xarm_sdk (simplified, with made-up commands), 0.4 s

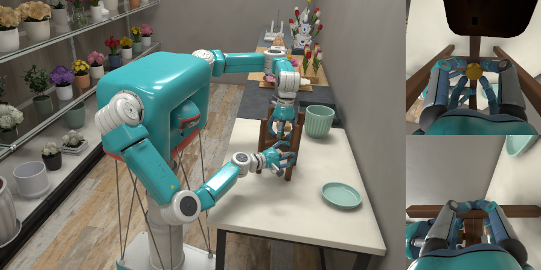R 485 130 123, 71 70 -1, -50 50 -71, 25, tips 0 -7 121, 7 0 123, 0 31 122, -31 0 122. L 422 195 161, -1 0 -100, -4 100 0, 36, tips 0 25 123, 25 0 123, 0 -24 123, -25 0 123. Base. Camera 602 -942 763, -36 80 -48, 91 41 1
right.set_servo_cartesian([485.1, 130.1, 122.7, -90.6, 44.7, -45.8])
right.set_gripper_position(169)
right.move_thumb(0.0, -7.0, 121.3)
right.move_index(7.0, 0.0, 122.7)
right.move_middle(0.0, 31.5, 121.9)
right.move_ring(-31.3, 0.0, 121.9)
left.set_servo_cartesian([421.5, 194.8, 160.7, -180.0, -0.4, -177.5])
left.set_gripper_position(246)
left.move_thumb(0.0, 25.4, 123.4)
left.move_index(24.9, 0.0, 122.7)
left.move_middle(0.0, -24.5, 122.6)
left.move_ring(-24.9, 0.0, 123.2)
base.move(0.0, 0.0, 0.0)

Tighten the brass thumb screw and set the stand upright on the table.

right.set_servo_cartesian([484.7, 130.5, 123.2, -90.6, 44.8, -45.8])
right.set_gripper_position(67)
right.move_thumb(3.0, 12.0, 107.4)
right.move_index(-24.0, 7.0, 95.7)
right.move_middle(8.0, -8.5, 95.9)
right.move_ring(0.7, 12.0, 105.0)
left.set_servo_cartesian([422.0, 194.2, 159.8, -180.0, -0.2, -190.9])
left.set_gripper_position(92)
left.move_thumb(0.0, 20.5, 123.6)
left.move_index(16.8, 0.0, 123.5)
left.move_middle(0.0, -16.4, 123.5)
left.move_ring(-17.0, 0.0, 123.3)
